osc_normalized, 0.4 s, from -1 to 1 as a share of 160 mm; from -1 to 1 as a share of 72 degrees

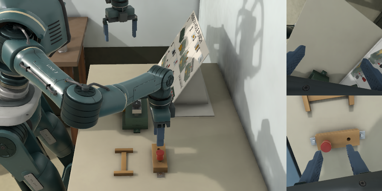R 443 -242 904, 0 1 -100, -8 100 1, 47. L 323 338 992, -1 0 -100, 94 34 -1, 110. Base. Camera 356 -1261 1673, 3 85 -52, 100 -4 0

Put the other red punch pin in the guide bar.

[0.023, -0.106, -0.070, 0.000, -0.002, 0.046, 0.14, 0.000, 0.000, 0.000, 0.000, 0.000, 0.000, -0.99, 0.000, 0.000, 0.000]
